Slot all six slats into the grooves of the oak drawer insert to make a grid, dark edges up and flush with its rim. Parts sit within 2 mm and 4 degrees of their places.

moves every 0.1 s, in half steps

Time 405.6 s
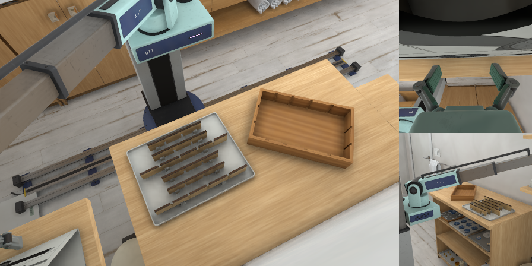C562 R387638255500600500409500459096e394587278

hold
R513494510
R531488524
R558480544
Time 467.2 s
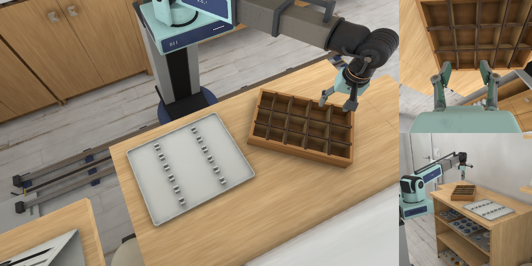C562 R599666362500600500404500529060e581612379

hold
hold
hold
hold
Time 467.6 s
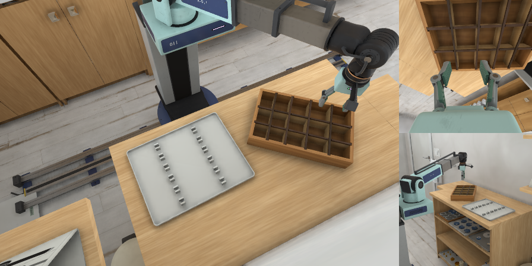C562 R599666362500600500404500529060e581612379

done
